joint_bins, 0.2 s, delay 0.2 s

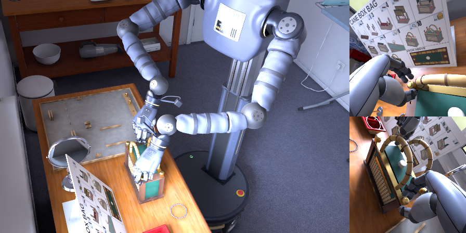R joints 55 28 -93 98 20 -62 75, 505 -39 148, 0 0 -100, 97 25 0, 21, tips 15 28 125, 24 64 125, 6 65 126, -10 41 64, -22 39 58. L joints 43 14 -54 68 11 -64 56, 650 97 150, 0 -1 -100, -99 -15 0, 21, tips 15 -29 124, 24 -65 126, 6 -64 125, -10 -42 64, -22 -39 58. Torso joints 900. Base. Camera 1247 684 1202, -58 -46 -67, -68 73 9

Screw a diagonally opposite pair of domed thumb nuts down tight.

128 129 128 128 128 129 128 55 128 129 128 128 128 128 128 128 128 128 128 128 128 128 128 129 127 128 127 127 128 128 55 128 128 128 128 128 128 128 128 128 128 129 129 128 128 128 128 128 128 128
